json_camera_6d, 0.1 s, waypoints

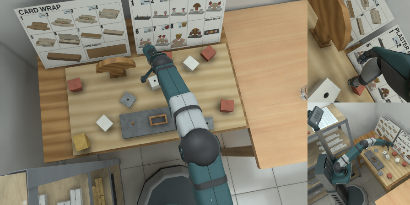R -8 -190 1054, 12 15 98, -44 -88 19, 65, tips 15 7 125, 21 87 126, 4 87 125. Base. Camera 1087, 1 -22 -98
{"arm": {"position": [-0.008, -0.190, 1.054], "rotation": [-0.890, 0.454, 0.038, -0.440, -0.878, 0.188], "gripper": 0.065, "thumb": [0.015, 0.007, 0.125], "index": [0.021, 0.087, 0.126], "middle": [0.004, 0.087, 0.125]}, "base": [0.000, 0.000, 0.000]}

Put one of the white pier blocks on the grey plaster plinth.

{"arm": {"position": [0.004, -0.115, 1.033], "rotation": [-0.931, 0.365, -0.021, -0.362, -0.911, 0.199], "gripper": 0.067, "thumb": [0.016, 0.005, 0.125], "index": [0.021, 0.087, 0.126], "middle": [0.004, 0.087, 0.125]}, "base": [-0.001, 0.000, 0.000]}
